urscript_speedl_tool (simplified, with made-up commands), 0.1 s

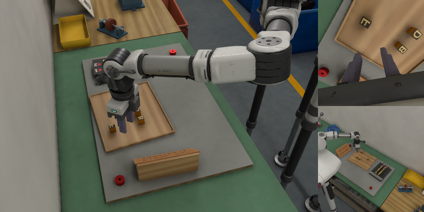R -119 697 665, -1 100 1, 37 0 93, 37. Base. Camera 772, -2 68 73, 100 3 0

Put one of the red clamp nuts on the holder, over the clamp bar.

speedl(in_tool([-0.046, -0.271, 0.001, -0.03, 0.05, -0.84]), a=5)
rq_move(168)
set_base([0.000, 0.000, 0.00])
